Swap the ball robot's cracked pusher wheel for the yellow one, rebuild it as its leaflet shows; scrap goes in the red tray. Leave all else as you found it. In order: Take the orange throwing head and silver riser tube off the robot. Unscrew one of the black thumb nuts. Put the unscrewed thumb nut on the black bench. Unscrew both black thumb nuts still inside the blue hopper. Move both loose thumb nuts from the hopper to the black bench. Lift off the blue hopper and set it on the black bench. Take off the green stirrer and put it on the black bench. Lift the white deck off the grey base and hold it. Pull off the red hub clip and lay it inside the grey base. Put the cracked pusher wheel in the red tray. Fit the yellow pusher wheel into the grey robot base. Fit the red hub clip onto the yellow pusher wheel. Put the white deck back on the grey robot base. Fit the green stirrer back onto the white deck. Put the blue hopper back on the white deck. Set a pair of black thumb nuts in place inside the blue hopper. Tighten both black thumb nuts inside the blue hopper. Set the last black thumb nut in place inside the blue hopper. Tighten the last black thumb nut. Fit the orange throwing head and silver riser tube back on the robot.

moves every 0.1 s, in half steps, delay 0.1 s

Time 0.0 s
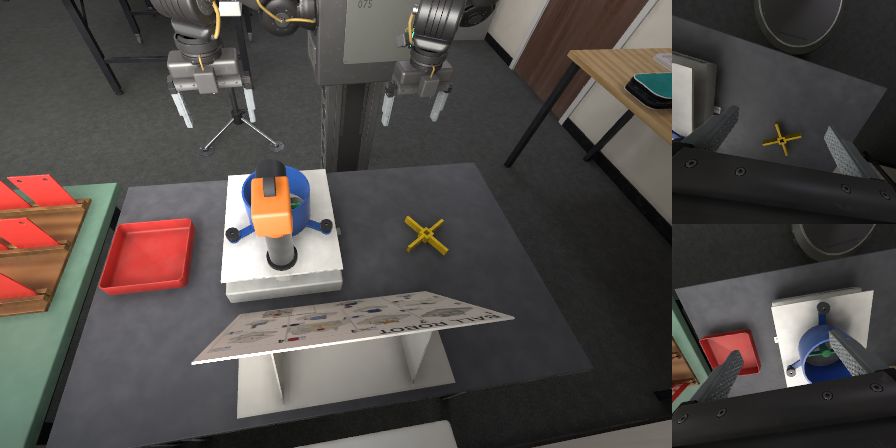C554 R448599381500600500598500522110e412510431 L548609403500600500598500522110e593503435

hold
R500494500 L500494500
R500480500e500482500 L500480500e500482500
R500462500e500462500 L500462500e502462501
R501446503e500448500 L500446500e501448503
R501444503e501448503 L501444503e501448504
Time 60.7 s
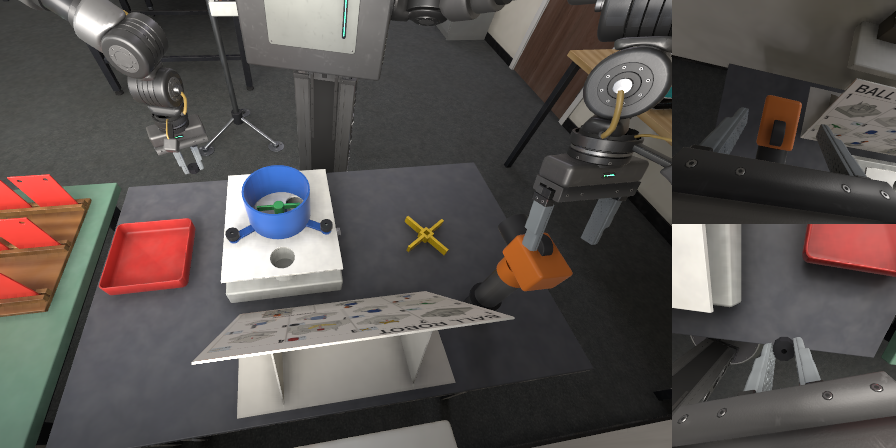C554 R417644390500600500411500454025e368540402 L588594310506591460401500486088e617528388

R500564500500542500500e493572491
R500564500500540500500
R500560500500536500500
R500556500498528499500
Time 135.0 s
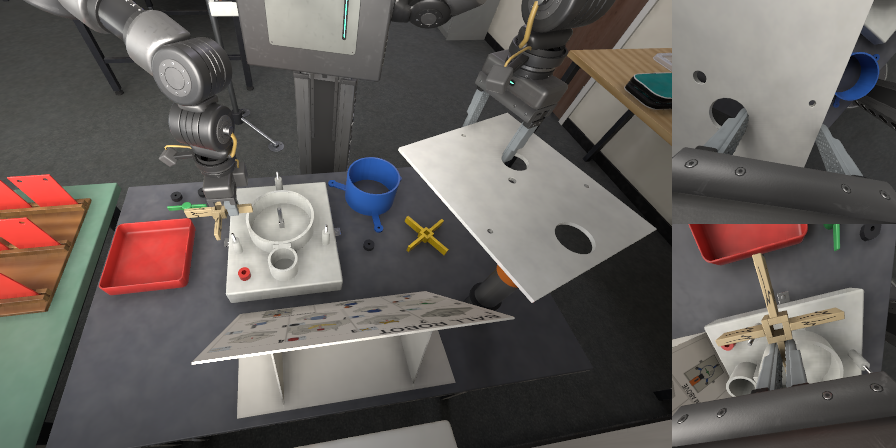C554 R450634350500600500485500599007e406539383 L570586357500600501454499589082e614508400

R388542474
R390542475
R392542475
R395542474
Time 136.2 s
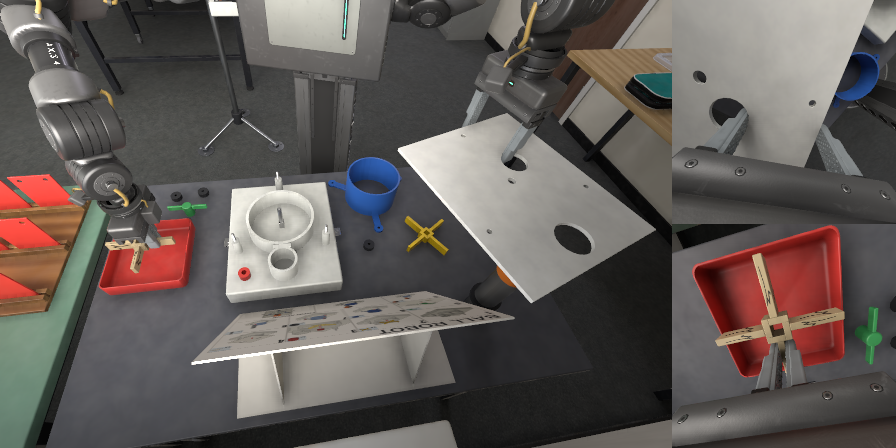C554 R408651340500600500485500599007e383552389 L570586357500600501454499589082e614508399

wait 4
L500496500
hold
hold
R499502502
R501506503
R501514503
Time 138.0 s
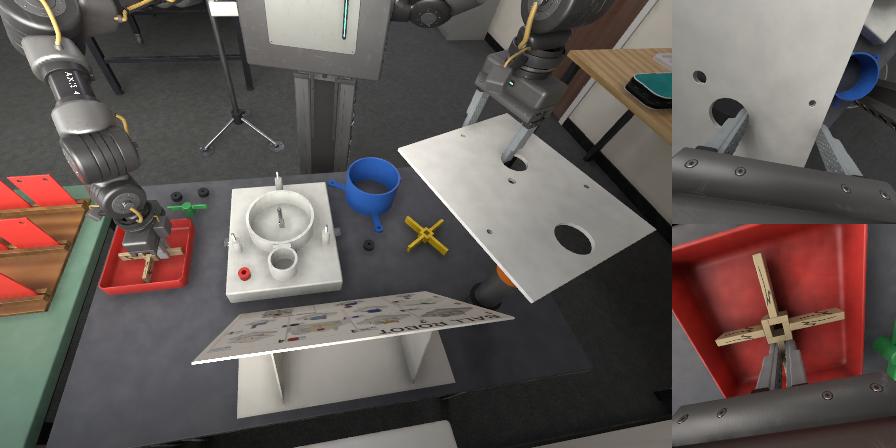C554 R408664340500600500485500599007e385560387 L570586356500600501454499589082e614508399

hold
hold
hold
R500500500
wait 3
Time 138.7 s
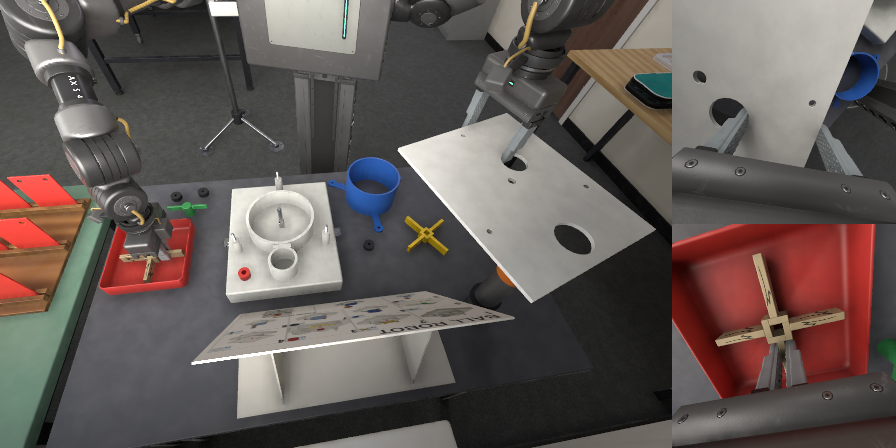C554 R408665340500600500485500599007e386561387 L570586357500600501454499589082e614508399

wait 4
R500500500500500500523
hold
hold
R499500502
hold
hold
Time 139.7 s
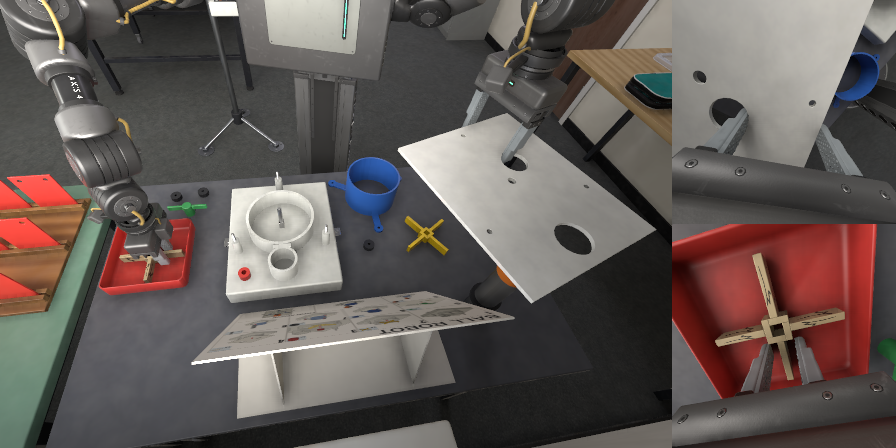C554 R408665340500600500485500599030e386561387 L570586356500600501454499589082e614508399

R500496500
R499490502
R499480502e488498504
R499460502e485484507
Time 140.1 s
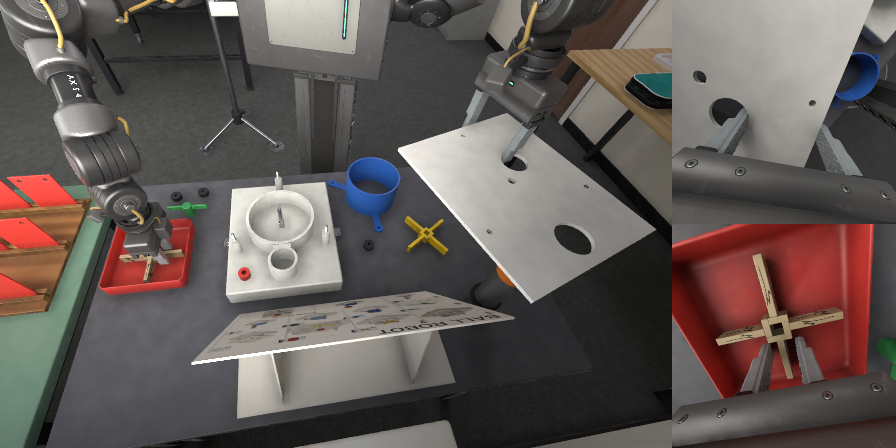C554 R408664340500600500485500599030e386561387 L570586356500600501454499589082e614508399

R499442502e484474509
R498426499e489454509
R501420503
R504422501
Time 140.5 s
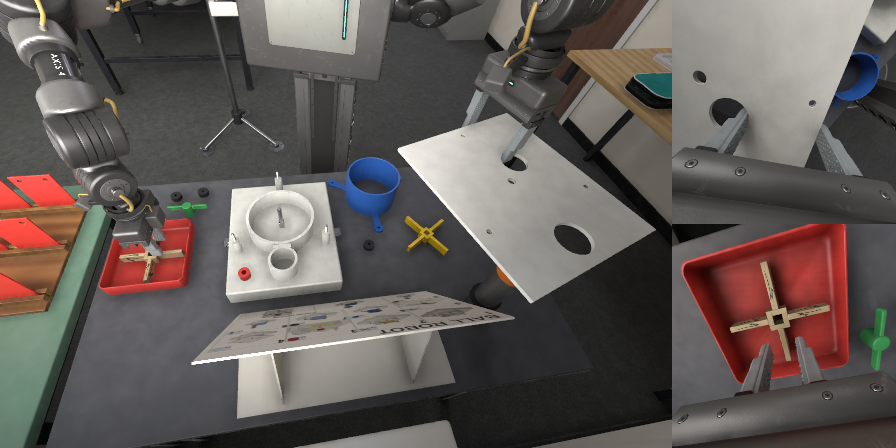C554 R408653340500600500485500599030e383556389 L570586356500600501454499589082e614508399

R512428502
R530440500
R551452501
R578466500e544474483
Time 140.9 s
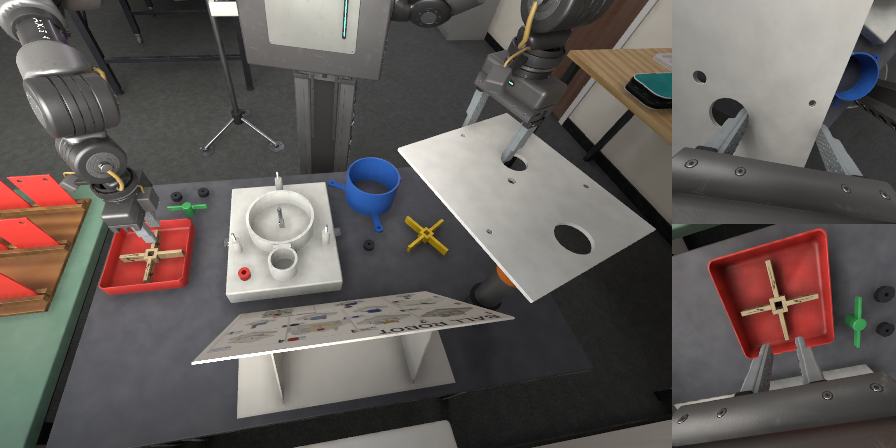C554 R410641340500600500485500599030e383547390 L570586357500600501454499589082e614508399

R597476502e561476477
R612486501e573484472
R616490500
R618492501
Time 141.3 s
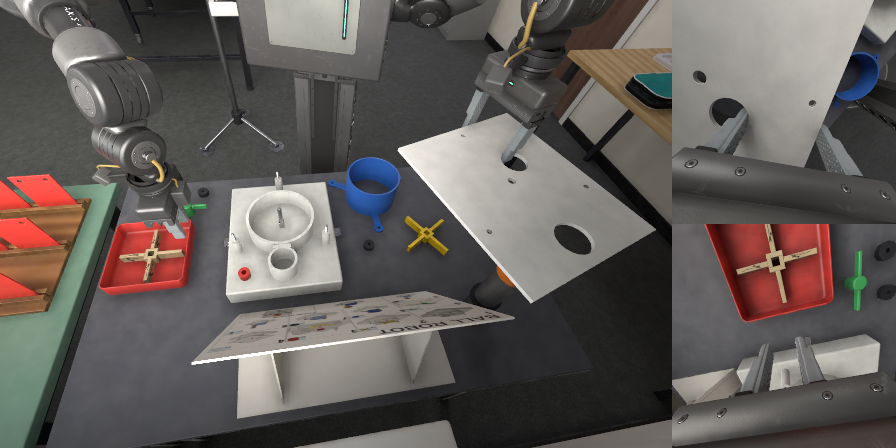C554 R430636340500600500485500599030e393543386 L570586357500600501454499589082e614508399

R618492501
R618492501
R618492501
R620492501
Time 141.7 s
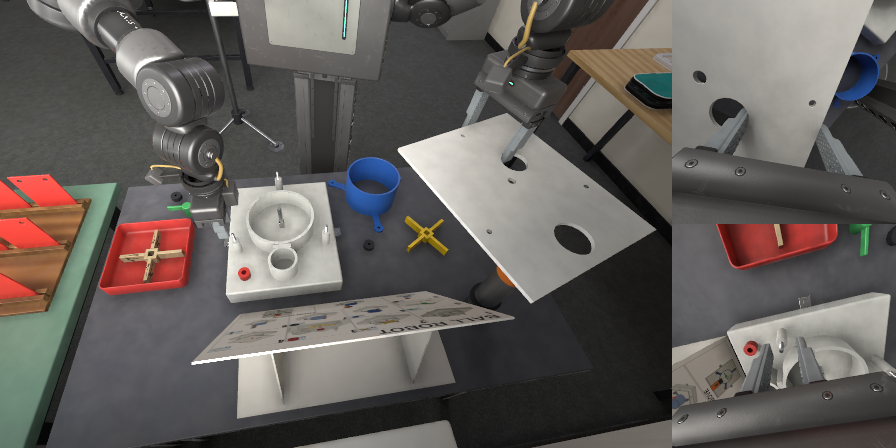C554 R452634340500600500486500599030e409544381 L570586356500600501454500589082e614508399

R616492500e604498492
R612492501
R601490501
R578494502
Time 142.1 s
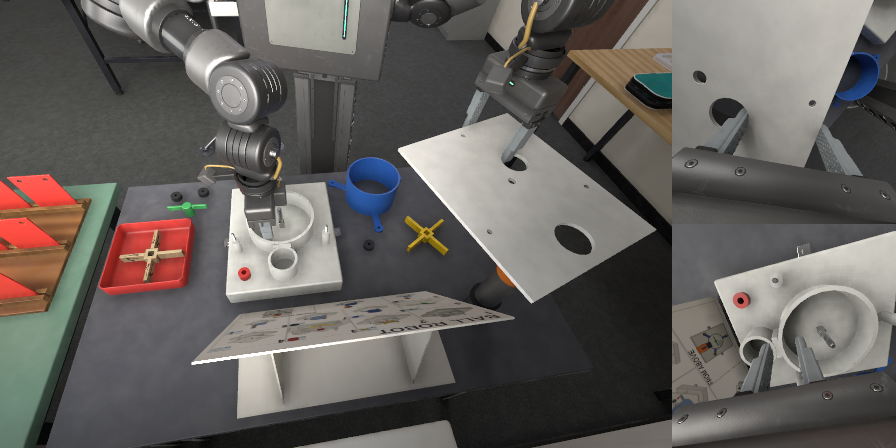C554 R474633340500600500485500599030e429544379 L570586356500600501454500589082e614508399

R551496501
R523498500
hold
hold
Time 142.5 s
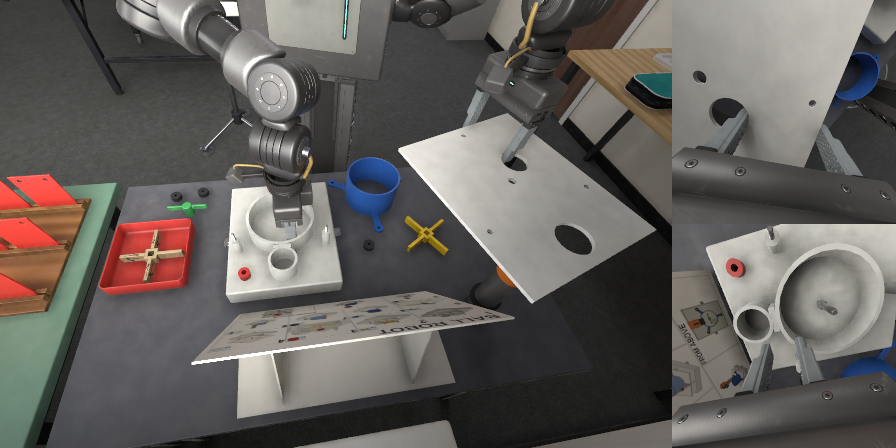C554 R484632340500600500485500599030e440545380 L570586356500600501454499589082e614508399

hold
hold
B500500504
B500500513
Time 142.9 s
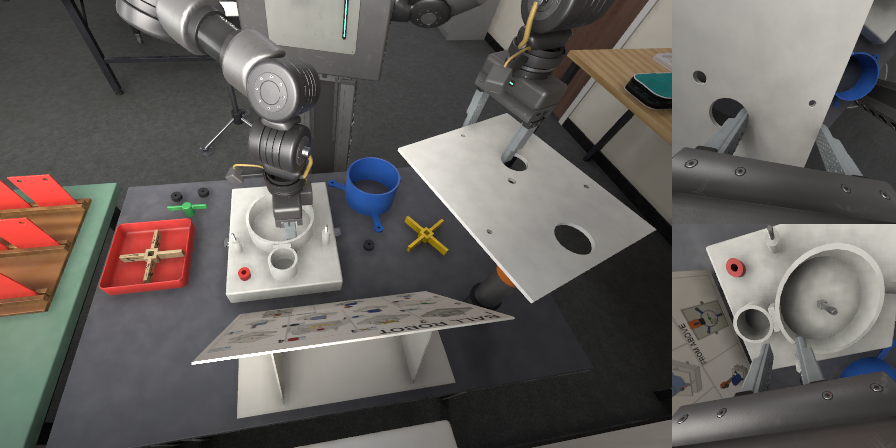C554 R483632340500600500485500599030e440545380 L570586357500600501454499589082e614508399

B500500527
L504496501 B500500541
R506498502499498502500 B500500554
L505498504 B500500564
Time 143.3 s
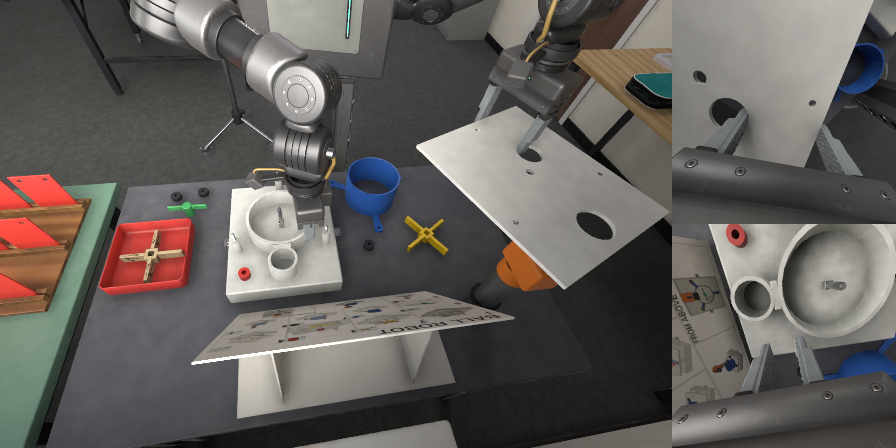C554 R495632339500600500477500597030e446545376 L580586363500600501447500585082e618508407

B500500572
L501496503 B500500576
R499500502 B500500580
B500500579
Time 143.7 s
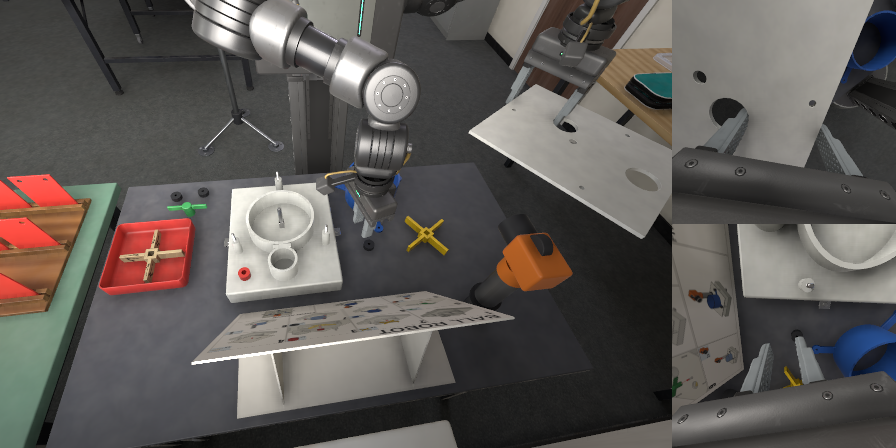C554 R524632342499600500457500590030e468545369 L602586383500600501431499572082e631508433

L499496502 B500500578
B500500573
B500500566
B500500556
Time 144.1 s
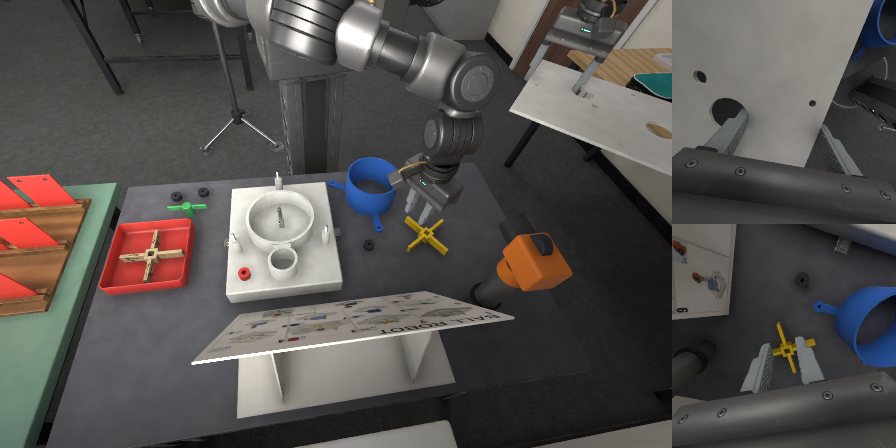C554 R553632352499600500439500579030e493545366 L621586409500600500417499556082e638508464

R496498499 L497496497 B500500544
B500500531
R494500498 L496496494 B500500517
R494500498
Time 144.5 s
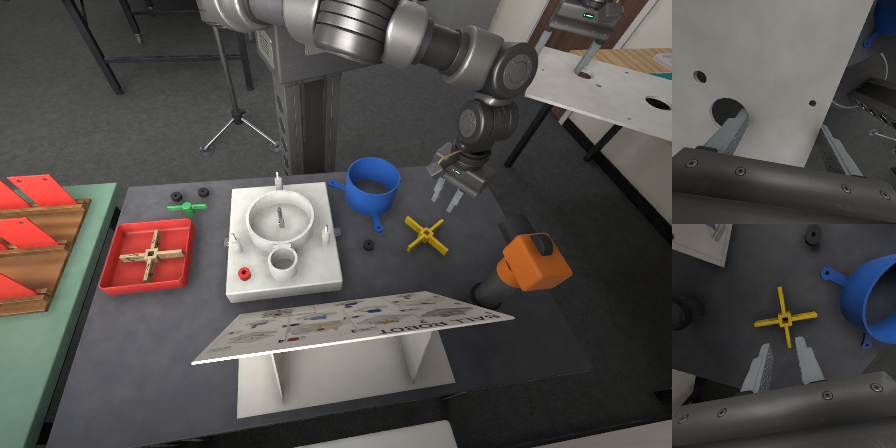C554 R568632360499600499430500571030e509545367 L628586424500600500411499545082e638508483

hold
L497496497
hold
hold
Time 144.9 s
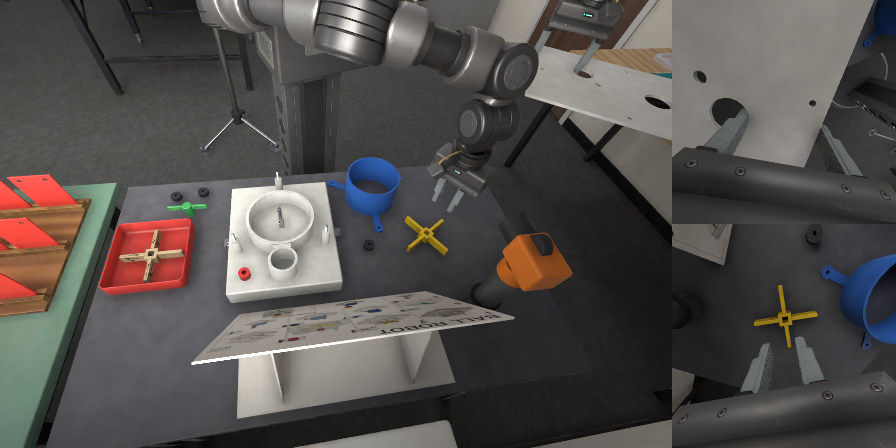C554 R567632360500600500430500571030e509545367 L628586424500600501411500545082e638508484

hold
hold
hold
R501512503
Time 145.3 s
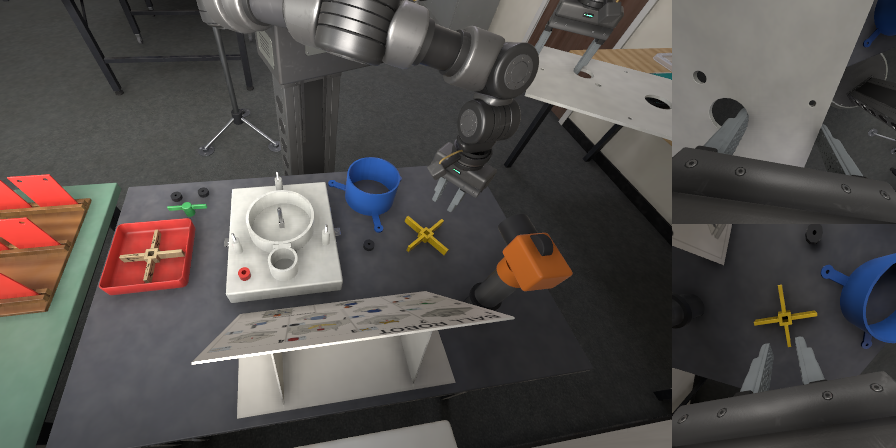C554 R568632360500600500430500571030e509545367 L628586424500600500411499545082e638508484

R504528506500502500500
R511558512500504500500
R516580516500508500500
R519596519501508498500
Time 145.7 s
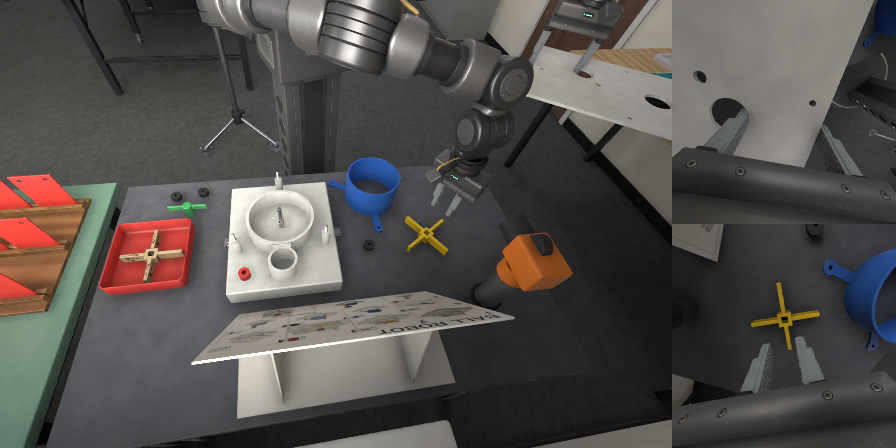C554 R569639361499600500431500572030e510548367 L628586424500600500411500545082e638508484

R519594519501508498500
R514576515501506498500
R509550511
R504524506
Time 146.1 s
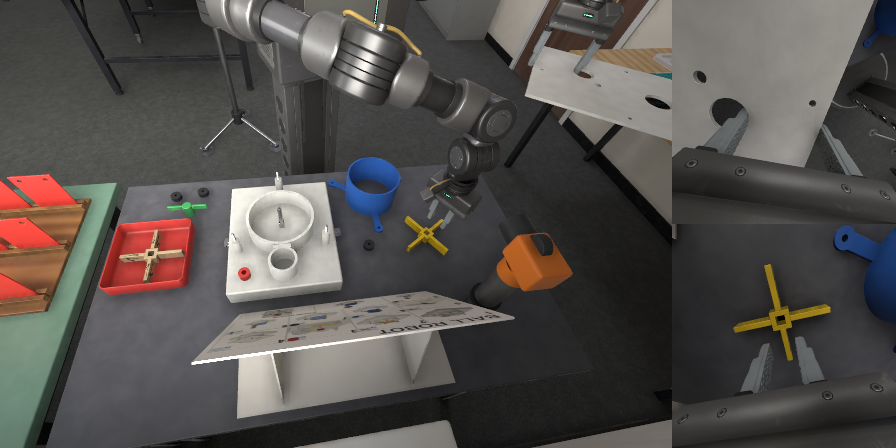C554 R572656364500600500434500575030e515562370 L628586424500600500411499545082e638508484

hold
R500500500
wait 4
R500498500
hold
R500498500
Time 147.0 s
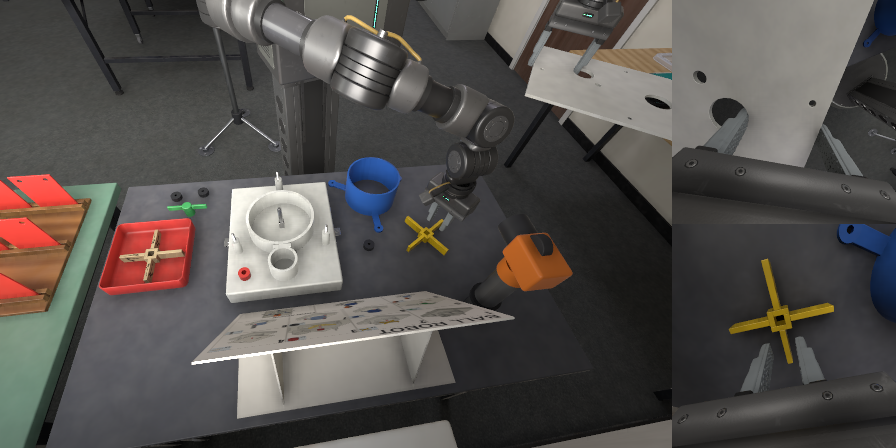C554 R573658365500600500434500576030e516564371 L628586424500600500411499545082e638508484

R498498499
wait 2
R499502502500502500500
R499508502
R497516501
R497524501
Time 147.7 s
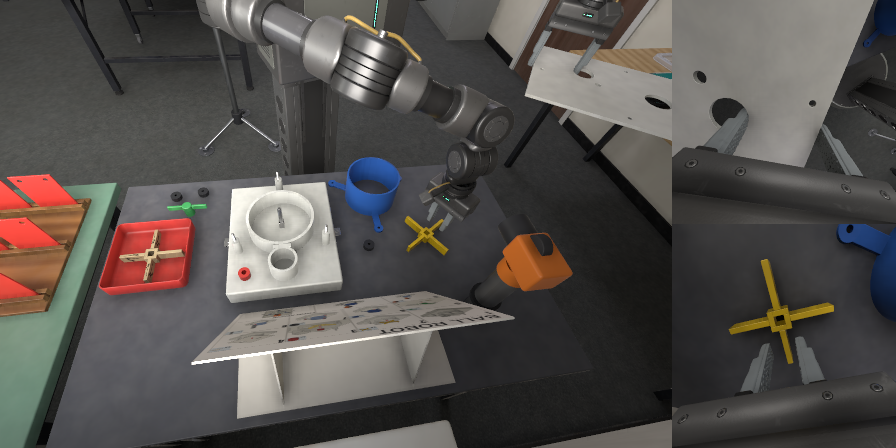C554 R573658365500600500435500576030e516564372 L628586424500600500411499545082e638508484

R497530501
R497532501
R497524501
R499518502
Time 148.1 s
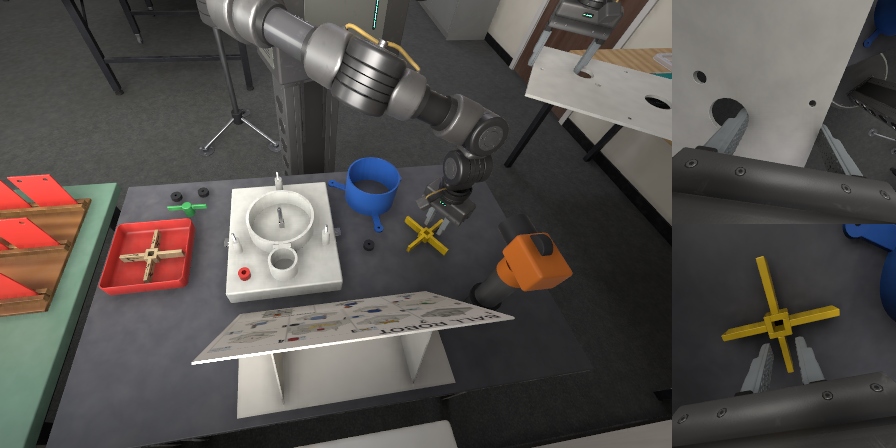C554 R572663365500600500435500576030e517568372 L628586424500600500411499545082e638508484

hold
hold
hold
R498498499500500500470
hold
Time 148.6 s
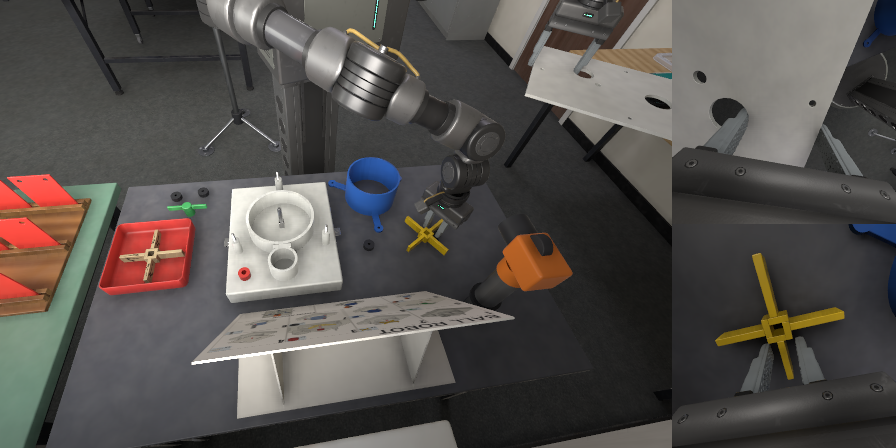C554 R572666365500600500435500576030e517570373 L628586424500600500411499545082e638508484

hold
hold
hold
hold
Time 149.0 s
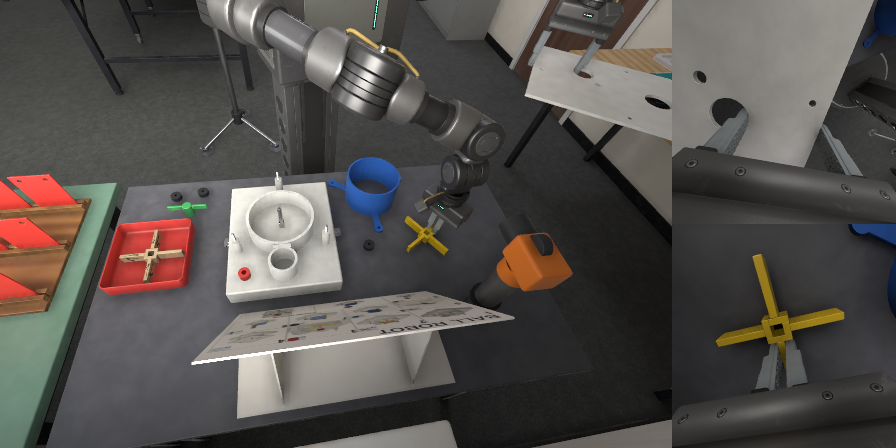C554 R572666365500600500435500576007e517570373 L628586424500600500411499545082e638508484

hold
R500492500
R499480502
R496462501
R489448502
R471432505e468440464
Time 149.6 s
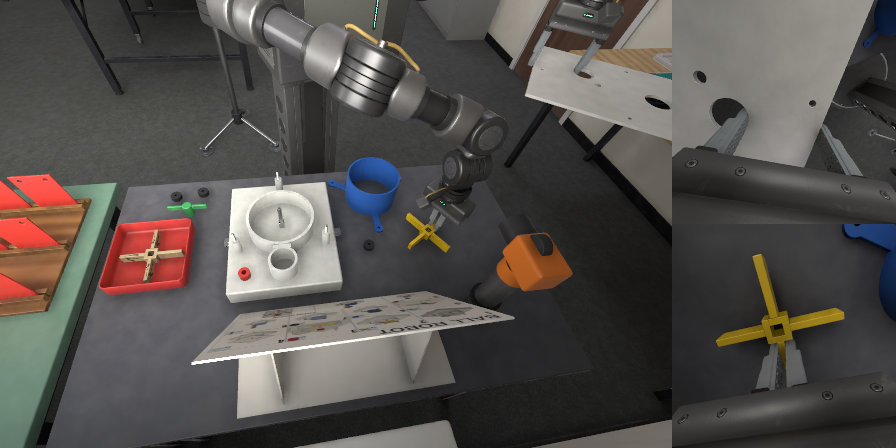C554 R572661365500600500435500576007e516568372 L628586424500600500411499545082e638508484

R452420509
R437412512499500502500
R430408514
R432414514e440416465 L497496501
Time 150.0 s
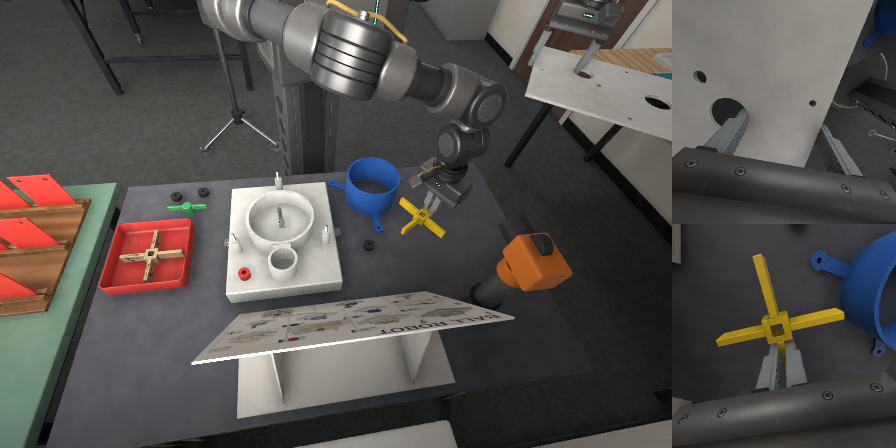C554 R563646367500600499435501576007e508556364 L628586424499600500411499545082e638509484

R436422514e442420471
R450440510e457436483
R466460507
R482480502
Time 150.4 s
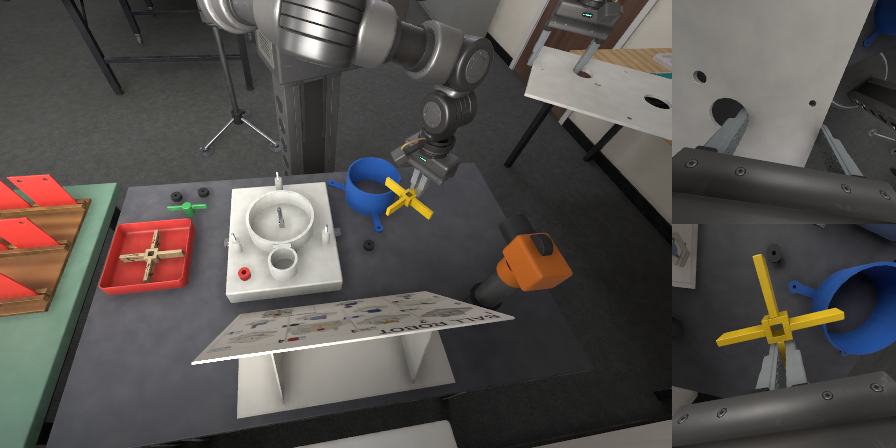C554 R553633369500600499435500576007e497542358 L628586424500600500411500545082e638508484

hold
hold
hold
hold
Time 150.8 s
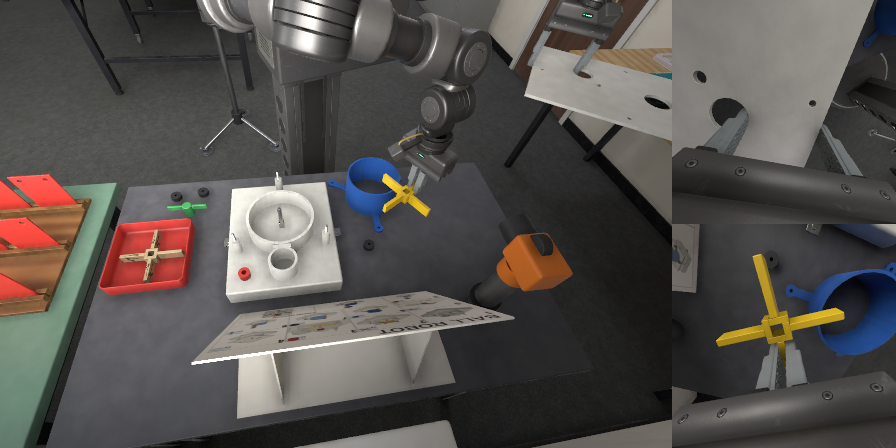C554 R551631369499600500435500576007e496540357 L628586424500600500411499545082e638508484

B500500497
B500500488
B500500475
R496498499 L497496497 B500500460
L496496494 B500500448
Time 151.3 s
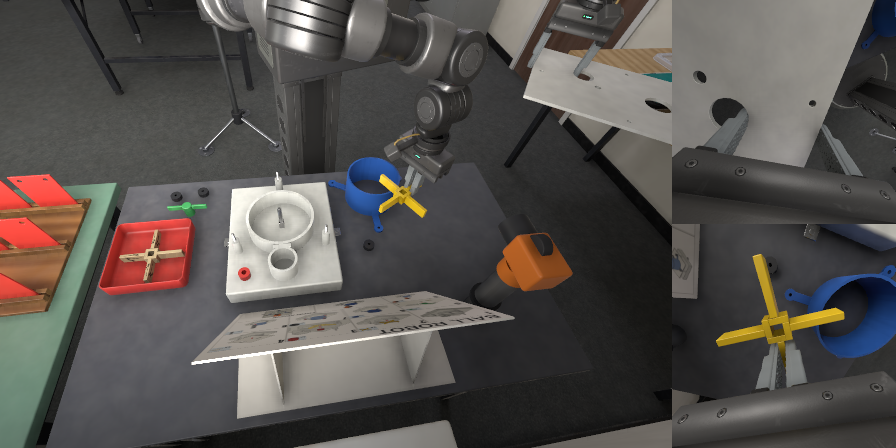C554 R548631367499600500438500578007e492540357 L626586420499600500412499548082e638508480

R494498498 B500500438
L497496497 B500500430
R497500501 L498496499 B500500423
R497500501498502499500 B500500420
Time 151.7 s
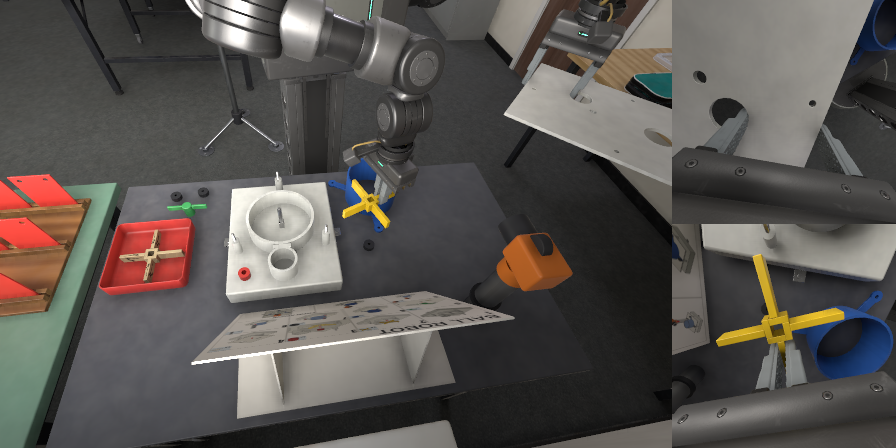C554 R528631360499600500451500587007e471540359 L614586399500600500421499562082e636508456

B500500419
B500500421
B500500426
B500500432
